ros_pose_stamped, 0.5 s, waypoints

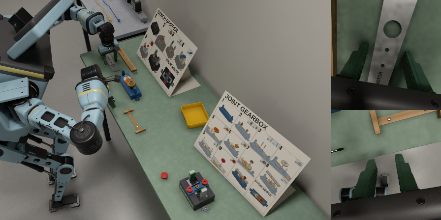R 421 -196 112, 29 4 -96, 16 -99 1, 29. L 484 239 13, 0 0 -100, -98 -19 0, 52. Base. Camera 358 -1254 1184, 20 65 -74, 96 -29 0
right_pose: {position: {x: 0.4214, y: -0.1958, z: 0.1121}, orientation: {x: -0.985, y: -0.082, z: -0.149, w: 0.007}}
right_gripper: {position: 0.0287}
left_pose: {position: {x: 0.4835, y: 0.2388, z: 0.0132}, orientation: {x: -0.771, y: 0.637, z: 0.001, w: 0.002}}
left_gripper: {position: 0.0519}
base: {forward: 0.0000, left: 0.0000, turn_left: 0.000}

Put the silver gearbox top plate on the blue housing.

right_pose: {position: {x: 0.4220, y: -0.1949, z: 0.1118}, orientation: {x: -0.986, y: -0.083, z: -0.147, w: 0.006}}
left_pose: {position: {x: 0.4838, y: 0.2391, z: 0.0130}, orientation: {x: -0.771, y: 0.637, z: 0.001, w: 0.002}}
left_gripper: {position: 0.0119}
